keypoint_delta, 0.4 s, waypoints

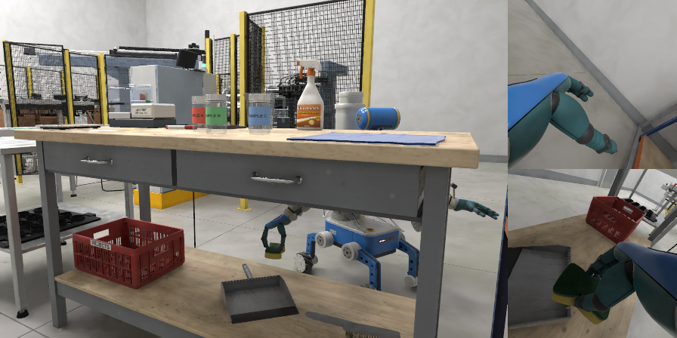R 76 533 1380, -8 94 -32, -97 0 26, 36, tips 16 14 125, 22 65 126, 4 65 126. L 1052 448 1551, 43 28 -86, -86 -15 -48, 92, tips 15 6 124, 21 -101 126, 4 -100 125. Base. Camera 944, 0 15 99, 100 0 0

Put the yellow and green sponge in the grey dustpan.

R467531429482501503512501498t500509499i500497499m500496499 L500500500496499498504500502t500500500i500500500m500500500
